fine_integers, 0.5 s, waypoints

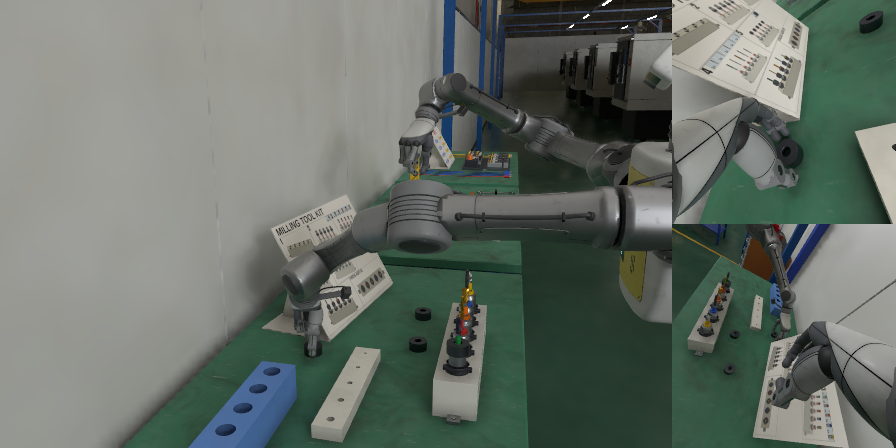R 587 -388 355, 0 0 -100, 40 92 0, 8, tips 17 34 123, 18 68 124, 7 47 80, -11 43 71. L 763 -6 23, 0 1 -100, -37 93 1, 56, tips 13 -15 134, 26 -87 136, 6 -87 135, -11 -43 71. Base. Camera 341 1155 627, 29 -92 -25, -96 -29 -2
58703,-38819,35452,6417,30753,29,781,1683,3354,12262,1815,6834,12402,718,4675,8001,-1053,4323,7104,76269,-566,2270,5862,-30855,-97,5567,1275,-1499,13389,2558,-8675,13552,649,-8697,13536,-1070,-4347,7091,0,0,0

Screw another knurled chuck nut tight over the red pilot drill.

58752,-38801,35443,6416,30752,31,792,1728,3342,12263,1756,6846,12393,712,4685,7895,-1054,4331,7078,76269,-566,1870,5863,-30865,-98,4427,1378,-2266,13390,2557,-7964,13552,649,-7984,13536,-1073,-4354,7063,3,5,6
